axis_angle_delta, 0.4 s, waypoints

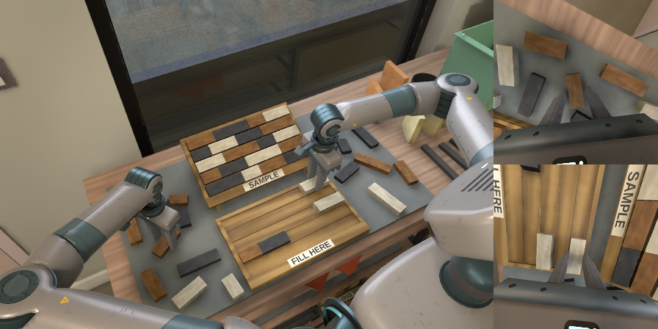R 536 -137 52, 0 0 -100, 100 0 0, 33. L 571 343 36, 0 0 -100, 84 54 0, 49. Base. Camera 13 346 957, 58 -28 -77, -45 -89 -2

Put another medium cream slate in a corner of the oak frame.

right position: 0.0 -0.2 -0.4; rotation: 0.77 -0.56 -0.31 0.1; gripper: 0.0
left position: 0.0 0.0 -0.5; rotation: 0.04 -1.00 0.05 0.1
base: 0.0 0.0 0.0
